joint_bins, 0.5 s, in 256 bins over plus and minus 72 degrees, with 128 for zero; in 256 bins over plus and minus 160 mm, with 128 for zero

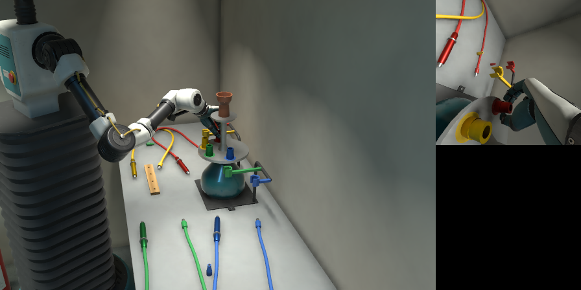R joints -2 45 113 36 -58 -33, 481 -419 222, 35 -42 -84, 76 65 0, 27, tips 14 26 124, 24 68 125, 6 68 125, -10 40 66, -22 39 60. Torso joints 432. Base. Camera -596 -1495 922, 63 63 -44, 71 -70 1

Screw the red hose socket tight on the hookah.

134 112 128 101 115 143 53 129 133 127 128 125 128 128 124 128 128 128 128 128 128 128 128 128 128 128
